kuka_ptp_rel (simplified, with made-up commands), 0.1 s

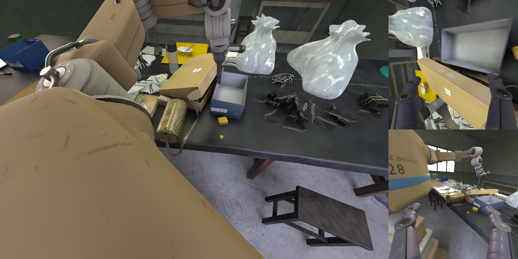R joints 36 49 -26 109 -63 45 133, 311 -124 288, -20 98 -7, 98 20 4, 126, tips 0 -74 146, 0 74 147. L joints 109 57 -99 100 -84 -25 173, 506 475 248, 51 33 -80, -56 -57 -59, 126, tips 0 75 146, 0 -74 147. Torso joints 470. Camera 66 60 580, 34 48 -81, 82 -58 0

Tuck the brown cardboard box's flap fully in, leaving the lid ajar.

END
